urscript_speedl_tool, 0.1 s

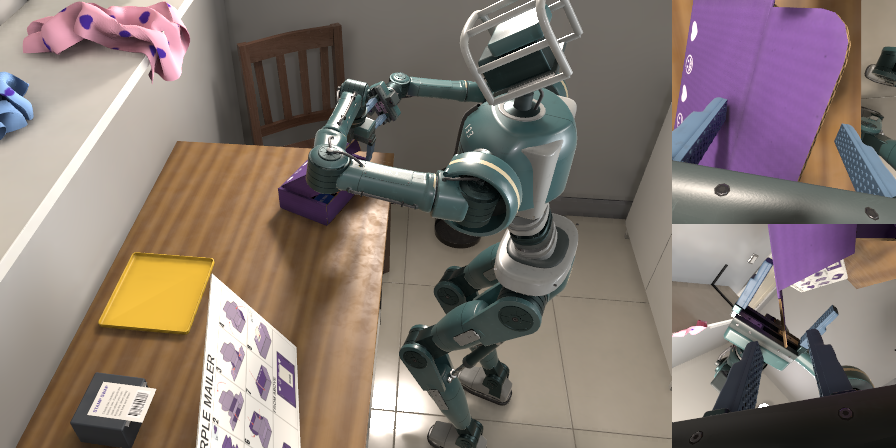R 71 997 1509, -46 -2 -89, 49 83 -27, 40. L 18 1025 1405, -5 97 22, 89 14 -43, 97. Base. Camera 2009, -1 68 73, 100 2 0

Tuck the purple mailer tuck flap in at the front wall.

speedl(in_tool([-0.008, 0.008, 0.120, 0.07, -0.04, 0.09]), a=5) # right
rq_move(179) # right
speedl(in_tool([0.000, 0.000, 0.000, 0.00, 0.00, 0.00]), a=5) # left
rq_move(31) # left
set_base([0.000, 0.000, 0.00])
